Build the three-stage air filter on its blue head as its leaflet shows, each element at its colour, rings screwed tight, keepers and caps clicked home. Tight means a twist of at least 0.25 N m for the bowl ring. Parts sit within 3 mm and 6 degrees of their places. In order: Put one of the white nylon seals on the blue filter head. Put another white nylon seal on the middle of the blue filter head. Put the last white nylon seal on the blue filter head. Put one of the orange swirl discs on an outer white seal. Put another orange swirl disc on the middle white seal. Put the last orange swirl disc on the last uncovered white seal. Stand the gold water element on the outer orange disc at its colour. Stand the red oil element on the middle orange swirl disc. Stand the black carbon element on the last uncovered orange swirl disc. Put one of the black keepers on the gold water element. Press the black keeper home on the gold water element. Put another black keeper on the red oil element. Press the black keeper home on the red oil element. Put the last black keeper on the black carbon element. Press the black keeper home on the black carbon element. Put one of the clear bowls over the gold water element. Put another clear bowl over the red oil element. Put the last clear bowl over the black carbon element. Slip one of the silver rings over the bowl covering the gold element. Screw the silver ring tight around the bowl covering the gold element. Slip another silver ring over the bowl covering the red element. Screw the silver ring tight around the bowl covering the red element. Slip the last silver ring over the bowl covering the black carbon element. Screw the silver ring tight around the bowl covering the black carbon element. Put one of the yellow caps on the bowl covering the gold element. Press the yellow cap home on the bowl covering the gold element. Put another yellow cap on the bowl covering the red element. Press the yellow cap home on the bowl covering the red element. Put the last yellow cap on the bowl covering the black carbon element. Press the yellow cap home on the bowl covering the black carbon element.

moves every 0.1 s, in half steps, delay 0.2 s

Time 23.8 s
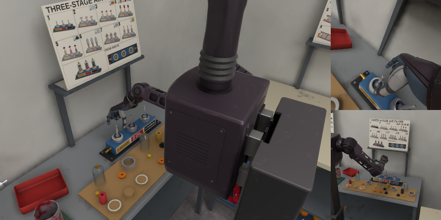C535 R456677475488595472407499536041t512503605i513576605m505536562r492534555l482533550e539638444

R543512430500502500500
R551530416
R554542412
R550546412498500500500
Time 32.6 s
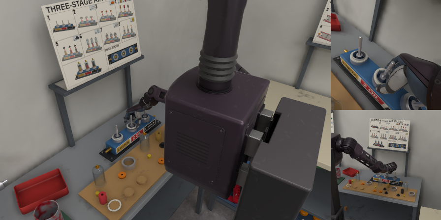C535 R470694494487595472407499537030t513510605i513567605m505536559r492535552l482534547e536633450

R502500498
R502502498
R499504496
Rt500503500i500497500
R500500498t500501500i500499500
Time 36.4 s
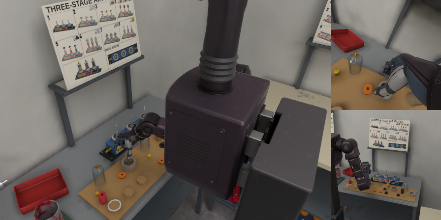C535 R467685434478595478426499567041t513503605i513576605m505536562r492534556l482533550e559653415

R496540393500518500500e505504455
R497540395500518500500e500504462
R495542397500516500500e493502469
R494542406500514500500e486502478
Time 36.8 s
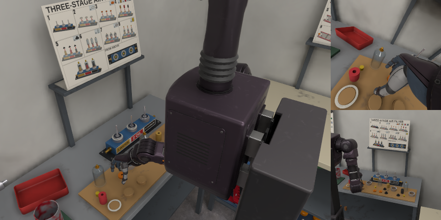C535 R466692412475595481435499576041t513503605i513576605m505536562r492534556l482533550e560655400

R494538430500510500500e484502490
R497530458500508500500e486502500
R499520480e490500504
hold
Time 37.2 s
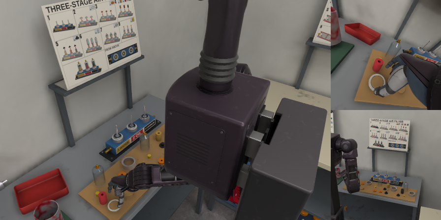C535 R465700396474595483442498581041t513503605i513576605m505536562r492534556l482533550e558656395

hold
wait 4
R498502500
hold
R498502500
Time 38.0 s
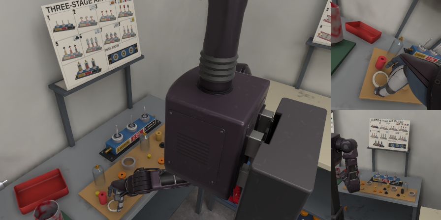C535 R465702394473595483444499583041t513503605i513576605m505536562r492534556l482533550e557656395

hold
hold
R498510500
R498520500t500504500i500495500
R498524498
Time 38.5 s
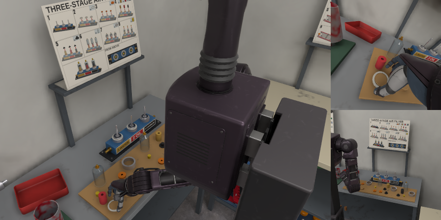C535 R465702394473595483444499582041t513503605i513576605m505536562r492534556l482533550e556656396

R498520498t500504500
R498512498t500503500i500495500
Rt500503500
Rt500503500
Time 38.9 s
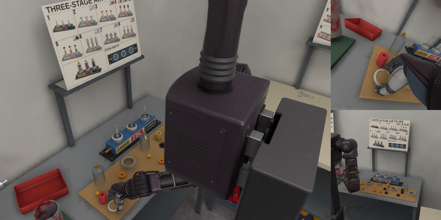C535 R464707394473595483443499582035t513506605i513571605m505536562r492534556l482533550e556656395

Rt500504500
Rt500503500i500496500r500500499
Rt500502500m500500498r500500498l501500499
Rt500502500i500495500l501500498
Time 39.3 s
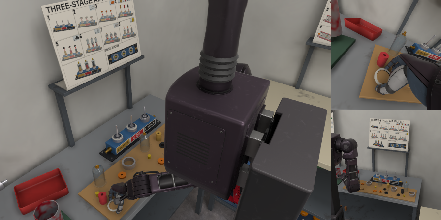C535 R464707394473595483444499583031t513509605i513569605m505536562r492534556l482533550e556656395

Rt500503500m500500497r500500498
Rt500504500
Rm500500498r500501498l500501499
R500496500
R500494500
R498490498
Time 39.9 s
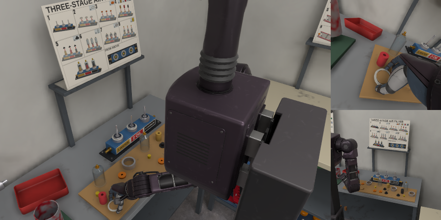C535 R464707394473595483443499582030t513509605i513567606m505536559r492534553l482533548e556656395

R498480500
R498464502
R503450518
R505438540e510498535
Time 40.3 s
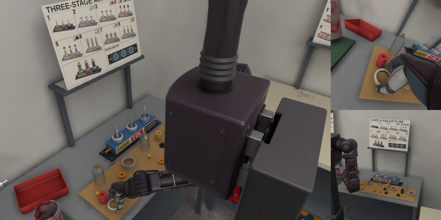C535 R464705394473595483444499583030t513509605i513567606m505536558r492534552l482534547e556656395

R509438567e512496557
R513448589500498498500
R515460601
R516468605500498500500
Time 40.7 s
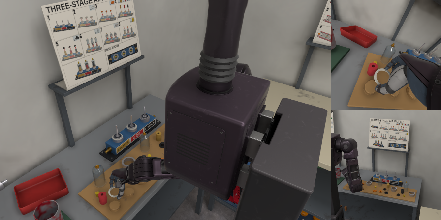C535 R466693402473595483444499583030t513509605i513567606m505536558r492534552l482534547e558655402

R516470607
R514470605502498500500e519468586
R516472605
R516470607500498500500
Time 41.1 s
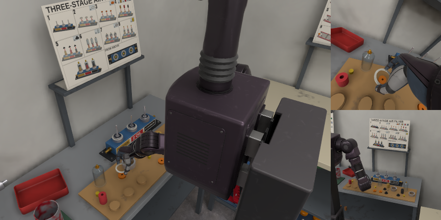C535 R469686424474595483442499582030t513509605i513567606m505536558r492534552l482534547e562652417

R516472607
R516470607500498500500
R516470607
R516470605
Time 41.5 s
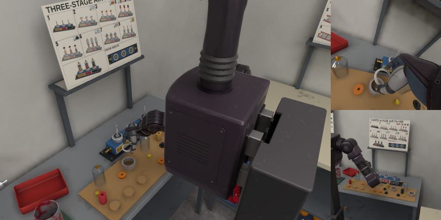C535 R473681443474595483441499581030t513509605i513567606m505536558r492534552l482534547e566644433

R516470607502498500500
R516470607e510440557
R518470606e505440554
R518470605500498500500e499448545
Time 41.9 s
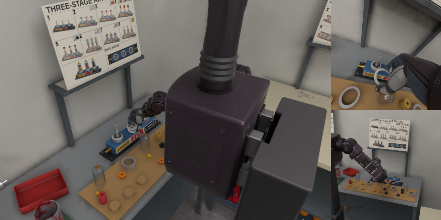C535 R477674468475595482440499580030t513509605i513567606m505536558r492534552l482534547e569634446

R518470606
R516470607
R515480601
R514496593
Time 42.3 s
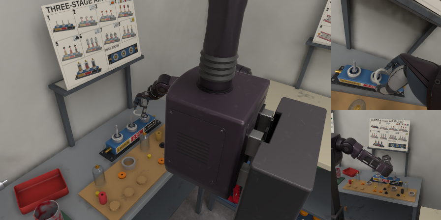C535 R481668490475595482439499579030t513509605i513567606m505536558r492534552l482534547e569622455

R512520573500498500500
R508540547
R504554524502500500500
R501562508
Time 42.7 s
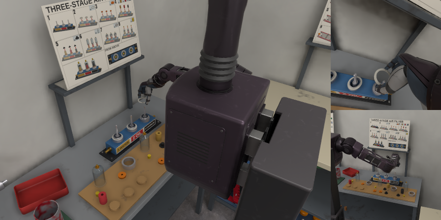C535 R484667509475595481438499579030t513509605i513567606m505536558r492534552l482534547e563619460

R500564500
R500564498
R500558498
R500550498
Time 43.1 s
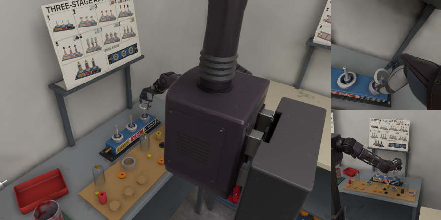C535 R484679513475595481438499579030t513509605i513567606m505536558r492534552l482534547e557623458

R500534498
R499516496
hold
hold
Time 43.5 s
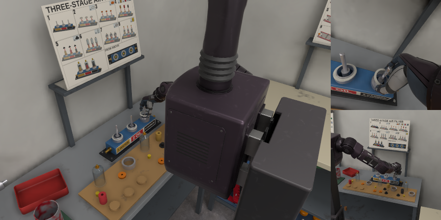C535 R484690513475595481438499579030t513509605i513567606m505536558r492534552l482534547e551627455

hold
hold
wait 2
R501496496
hold
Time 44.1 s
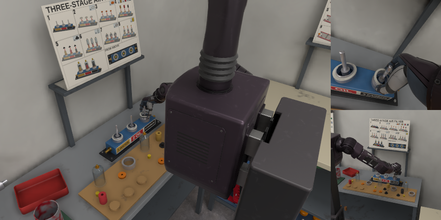C535 R484690513475595482438499579030t513509605i513567606m505536558r492534552l482534547e551627455

hold
hold
R500502498
R498506498
R497508496
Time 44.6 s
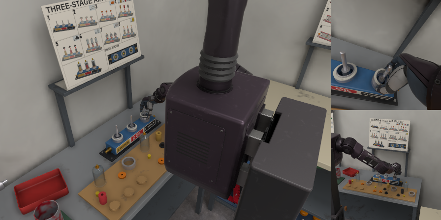C535 R484690513475595482438499579030t513509605i513567606m505536558r492534552l482534547e552627455

R499508496
R500508498
R500506498
R500506498
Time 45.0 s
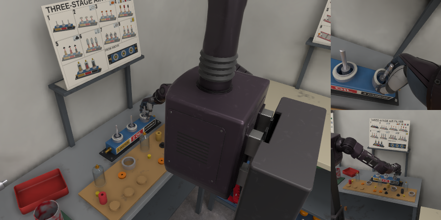C535 R484692513475595482438499579030t513509605i513567606m505536558r492534552l482534547e550628455

R500504498
hold
R499500496
hold
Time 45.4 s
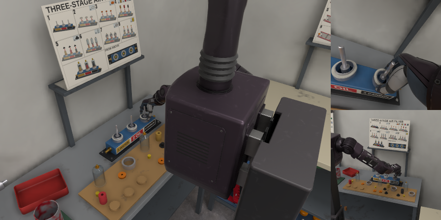C535 R484694513475595482438499579030t513509605i513567606m505536558r492534552l482534547e549628455

hold
hold
R500500498
R500502498
hold
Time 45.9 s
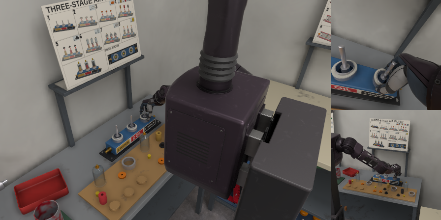C535 R484694513475595482438499579030t513509605i513567606m505536558r492534552l482534547e549628454

R501500496t500503500i500497500
R501500496t500501500i500499500
Rt500499500i500501500
Rt500496500i500503500
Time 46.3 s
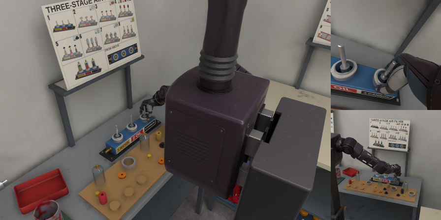C535 R484694513475595482438499579030t513509605i513567606m505536558r492534552l482534547e548629454

R500498498t500494500i500505500
Rt500493500i500508500m500500502r500500502l500500501
Rt500497500m500500503l500499502
Rm500500503r500499502
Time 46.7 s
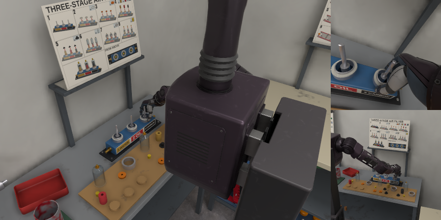C535 R484695513475595482438499579035t512506605i513570606m505536558r492534552l482534547e548629454

Rm500500502r500500502l500499502
hold
Rm500500501
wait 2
R500476498
R499452496
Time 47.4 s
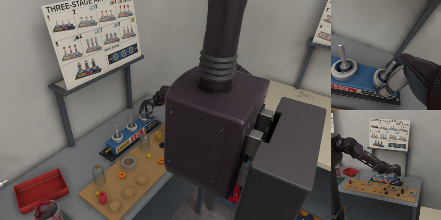C535 R484695513475595482438499579041t513503605i513576606m505536562r492534555l482533550e548629454

R500426498
R501414496
R500422498
R499442496
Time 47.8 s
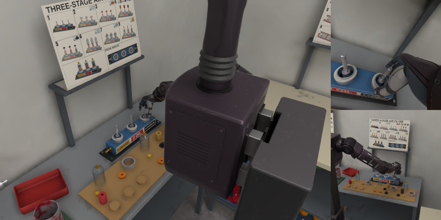C535 R484689513475595482438499579041t513503605i513576606m505536562r492534555l482533550e554626456

R499468496
hold
R500498498
hold
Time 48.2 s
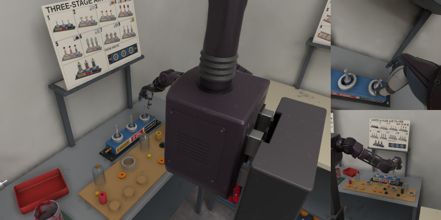C535 R484674513475595482438499579041t513503605i513576606m505536562r492534555l482533550e559622459

hold
Rm500500501
Rt500497500i502504500m499501510
Rt500492500i504509500m499511529
Rt500489499i505511499m499537540
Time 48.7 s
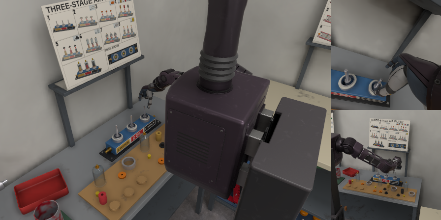C535 R484674513475595482438499579041t513503605i513576606m505536562r492534555l482533550e559621459

Rt500490498i506508498m501549532
Ri504504499m501538516
Rm501524502
hold
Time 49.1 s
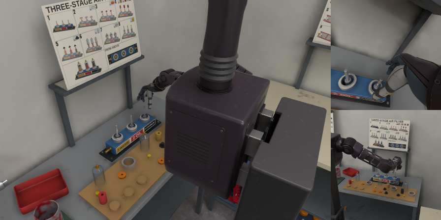C535 R484674513475595482438499579065t512494604i517587605m504555599r492534555l482533550e559621459

hold
hold
hold
hold
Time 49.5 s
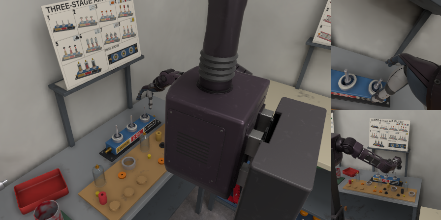C535 R484674513475595482438499579081t512490603i520589604m505589605r492534555l482533550e559621459

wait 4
R497484484502496500500t500515502i500491501m500491500
R492472465502492498500t500517502i500488501m500488500
R485474438506486497500t500516501i500487500m500489500
R481488412507482495500t500511500i500489500m500488500
R478500394509476494500t500504500i500490500m500489500
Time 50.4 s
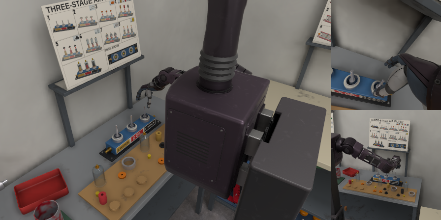C535 R483671509477596482436499576064t512503605i520579606m505580605r492534555l482533550e561621459

R475510389509474494500t500504500i500495500m500495500
R475518387509474492500t500501500i500501500m500499500
R475520389509474492500t500505500i500501500m500500499r500500499l500500499
R475520387509474492500t500499500i500499500r500499500l501500500e495522485
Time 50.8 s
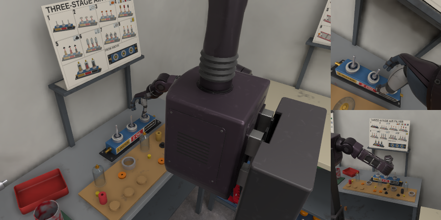C535 R479671488483598486424496565047t512510605i520569605m505570605r492534555l482533550e567622457

R475520389509474494500t500502500i500497500m500498500r500500499l500500499
R475520389509474494500t500499500m500498501r500500501l500500501
R475522389509474492500t500504500i500499500r499500500l500501500
R475528391509476492500t500499500r500500501l500500501
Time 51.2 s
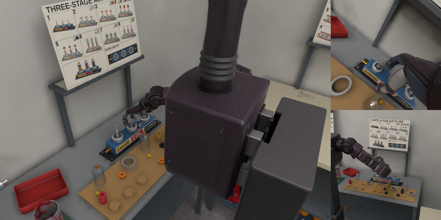C535 R474676465490599490413496550045t512511605i520568605m505569605r492534555l482533549e566627453

R476536393509476494500t500499500m500499500
R479548400509476494500
R480560408507478495500
R484574428505484495500
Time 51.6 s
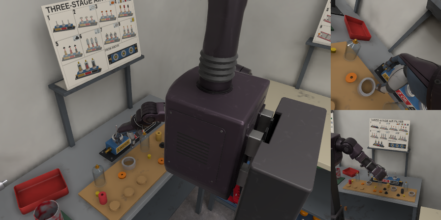C535 R469682444496600496406498534044t512511605i520568605m505568606r492534555l482533550e561636446

R489582447504488497500
R495572470504494497500
R498552486
R499528494500500500500
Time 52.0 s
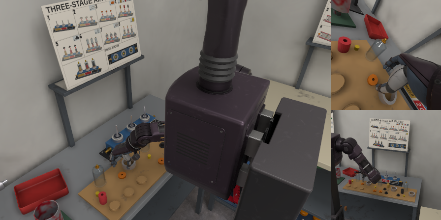C535 R466698431500600500403500523044t512511605i520568605m505568606r492534555l482533550e555643437

hold
hold
hold
hold
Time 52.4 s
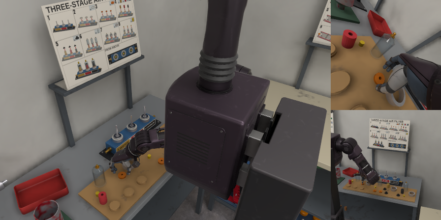C535 R466703430500600500403500523044t512511605i520568605m505568606r492534555l482533550e554646434

hold
hold
R498500500
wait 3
R500510500
R500520500t500505500i500495500m500494500
R500524500
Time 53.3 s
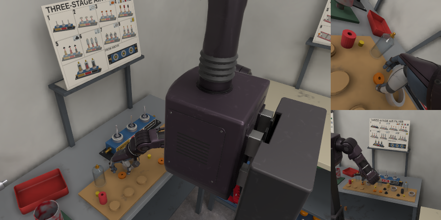C535 R466703430500600500403500523044t512511605i520568605m505568606r492534555l482533550e554645434

R498520498t500505500i500495500m500494500
R500512498t500505500i500495500m500494500
R500504498t500504500i500494500m500494500
Rt500505500i500494500m500494500
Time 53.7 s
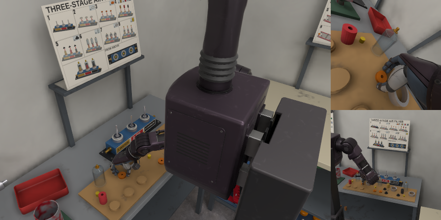C535 R466707430500600500403500523035t512515605i520563605m505562606r492534555l482533550e553646433

Rt500505500i500494500m500494500
Rt500501500i500499500m500493500
Rt500504499i500497499m500497499
Rt501509498i499496499m500496498r500500499l500500499
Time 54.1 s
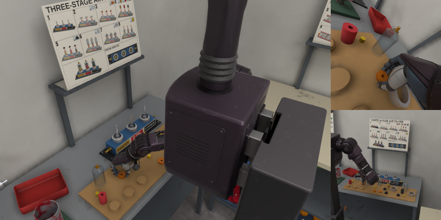C535 R466707430500600500403500523028t512518605i520558606m505558606r492534555l482533550e553646433

Rt501514497i499493498m500494497r500500497l501500498
Rt501515496
R500490498t501514497i499492498m500493498l501500498
R500472498r499500498l501500498
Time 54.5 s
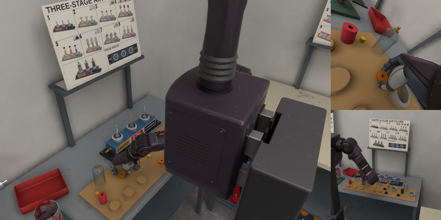C535 R466707430500600500403500523026t512519605i520558606m505557606r492534554l482533549e553646433

R498450500t501509498i499494498m500495498r499500498
R496430503i499494499r500500498l500500498
R494420513r500500498l500500498
R492420524500498500500t501512498r500500498e495470545
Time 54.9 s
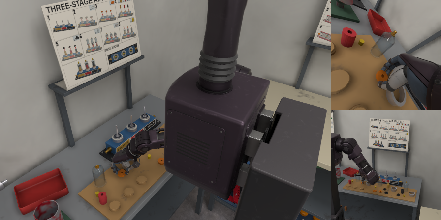C535 R466702430500600500403500523025t512519605i520558605m505557606r492534552l483533547e554645434

R489428542t501513497i499493498r500500498l500500498
R483436566t501514497m500495498r500501498l500501498
R479448581500498500500t501512497
R477458591t501510498i499495499m500496499
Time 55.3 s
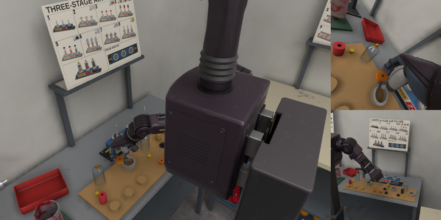C535 R465686435500600500402500522025t513519605i520558606m505556605r492534550l482533545e554640442

R477464593500498500500t501511498i499494499r500501499l500501499
R476464595500498500500
R477466591500498500500t501512498
R478474587500498500500t501513497i499492498m500494498r499501499l500501500
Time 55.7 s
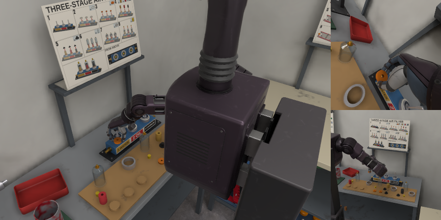C535 R460677454500600500402500521026t513519605i520558606m505556605r492535548l482534543e550632452

R481486570502498500500t501514497
R488500549
R494508525
hold
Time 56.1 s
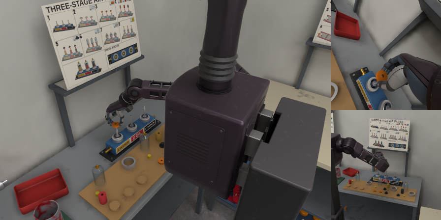C535 R456672471500600500402500519025t513519605i520558606m506556605r491536547l482535543e545625457

Rt501512497i499493498m499495498
Rt500510498i499494499m500496499
hold
hold
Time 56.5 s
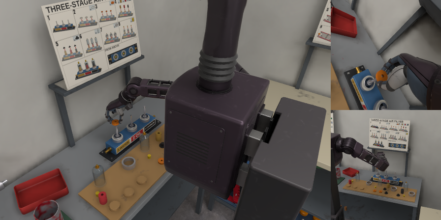C535 R455673475500600500402500519025t513519605i520558606m505556605r491536547l482535543e543625457

Rt501510498
hold
hold
R501498496
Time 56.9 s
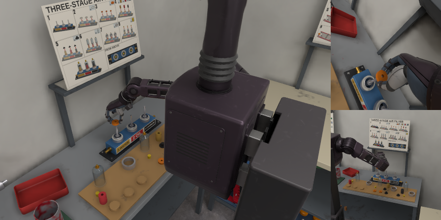C535 R455673475500600500402500519026t512519605i520558606m506557606r491536547l482535543e543625457

hold
hold
hold
R500502498
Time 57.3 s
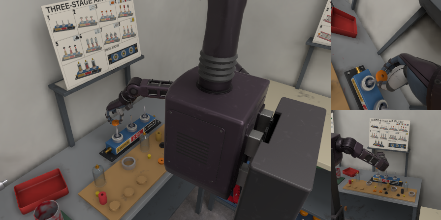C535 R455673475500600500402500519026t513519605i520558606m506557606r491536547l482535543e543625457

R502504498
R502508498
R502508498
R502508498
R500508498
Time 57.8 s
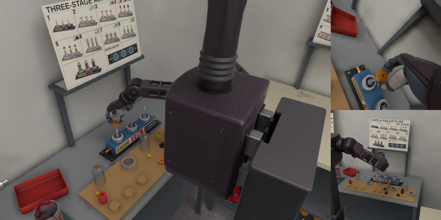C535 R456675475500600500402500519026t513519605i520558606m506557606r491536547l482535543e544625457

R500508498
R499506496
R499506496
R499506496
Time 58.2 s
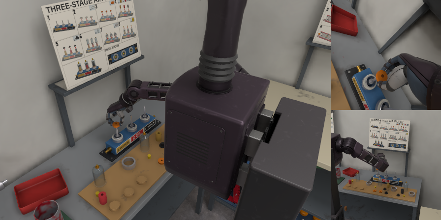C535 R456676475500600500402500519026t513519605i520558606m506557606r491536547l482535543e543626456

R500506498
hold
hold
hold
